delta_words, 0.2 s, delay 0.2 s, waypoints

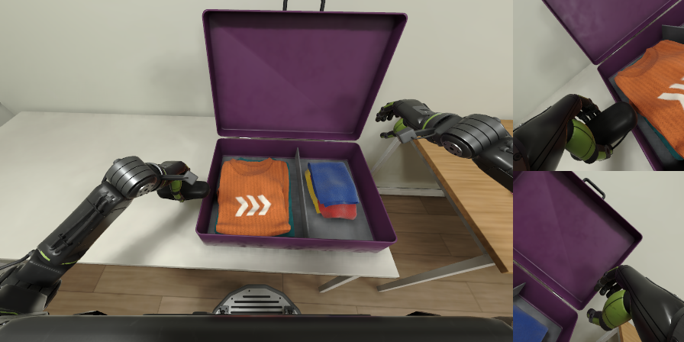R 377 366 457, -2 88 47, -8 -47 88, 34, tips 15 22 125, 21 71 125, 4 71 125, -12 72 122, -27 73 109. L -220 499 323, 1 100 -1, -1 -1 -100, 56, tips 16 -11 125, 21 -82 125, 4 -82 125, -13 -82 121, -27 -79 109. Base. Head 0 52. Camera 675, 0 79 62, 100 -1 0

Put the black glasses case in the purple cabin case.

R right 5 down 3 away 1 tipaway 0 open 1t500500500i500500500m500500500r500500500l500500500 L right 4 up 1 away 1 tipaway 0 close 15t500486498i500508499m500503499r500502500l500500500 B518406503 E499500
